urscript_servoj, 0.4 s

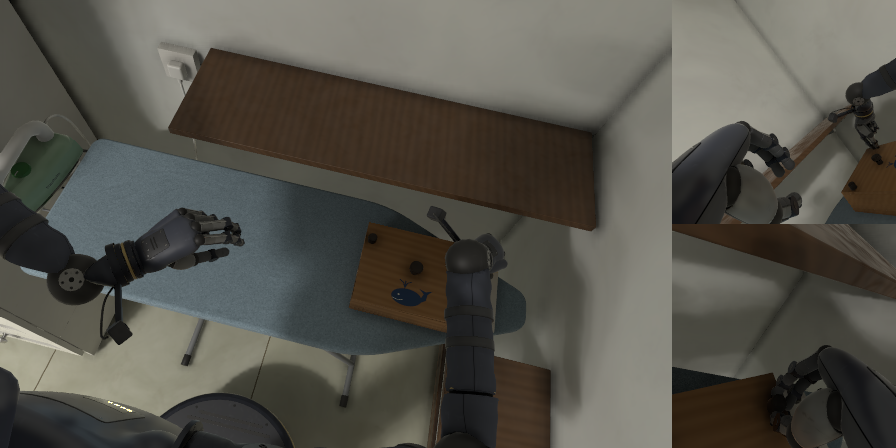R joints 19 49 -16 86 23 -69 59, 569 -497 962, 7 6 -100, 71 -71 1, 9, tips 13 34 123, 24 61 126, 5 55 124, -10 43 56, -22 42 51. L joints 92 32 -127 138 145 62 -64, 401 -54 1149, 48 -57 -67, -43 51 -74, 24, tips 15 -27 124, 23 -67 125, 7 -66 125, -10 -40 66, -21 -39 60. Torso joints 841. Base. Camera 120 -253 1833, 47 5 -88, 22 -97 7
servoj([0.3355, 0.8586, -0.2770, 1.5074, 0.4071, -1.1967, 1.0229]) # right
rq_move(230) # right
set_thumb([0.013, 0.034, 0.123]) # right
set_index([0.024, 0.061, 0.126]) # right
set_middle([0.005, 0.055, 0.124]) # right
set_ring([-0.010, 0.043, 0.056]) # right
set_little([-0.022, 0.042, 0.051]) # right
servoj([1.6058, 0.5536, -2.2189, 2.4017, 2.5293, 1.0814, -1.1211]) # left
rq_move(190) # left
set_thumb([0.015, -0.027, 0.124]) # left
set_index([0.023, -0.067, 0.125]) # left
set_middle([0.007, -0.066, 0.125]) # left
set_ring([-0.010, -0.040, 0.066]) # left
set_little([-0.021, -0.039, 0.060]) # left
set_torso([0.841])
set_base([0.000, 0.000, 0.0000])

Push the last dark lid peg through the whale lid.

servoj([0.3358, 0.8580, -0.2776, 1.5056, 0.4069, -1.1954, 1.0224]) # right
rq_move(204) # right
set_thumb([0.013, 0.028, 0.124]) # right
set_index([0.023, 0.066, 0.126]) # right
set_middle([0.004, 0.062, 0.124]) # right
set_little([-0.021, 0.041, 0.051]) # right
rq_move(191) # left
set_ring([-0.010, -0.041, 0.066]) # left
set_base([0.000, 0.000, -0.0002])
